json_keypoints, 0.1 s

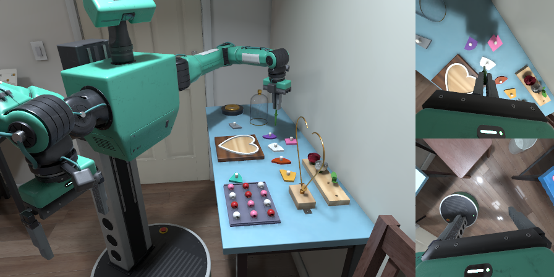R 344 -463 285, 0 0 -100, 0 -100 0, 110. L 423 484 200, 3 8 -100, 95 -32 0, 7. Base. Camera 760 -679 654, -46 77 -45, 87 49 -5
{"right": {"points": [344.4, -463.3, 404.7, 344.1, -398.0, 284.9, 344.2, -528.0, 284.5]}, "left": {"points": [419.4, 474.0, 319.2, 435.6, 479.5, 199.6, 409.9, 488.1, 199.6]}, "base": [0.0, 0.0, 0.000]}

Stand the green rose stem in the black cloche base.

{"right": {"points": [344.3, -463.2, 404.7, 344.1, -398.0, 284.9, 344.1, -528.0, 284.6]}, "left": {"points": [376.1, 507.4, 318.4, 391.9, 512.7, 198.8, 366.9, 521.4, 198.8]}, "base": [-0.1, 0.1, 0.000]}
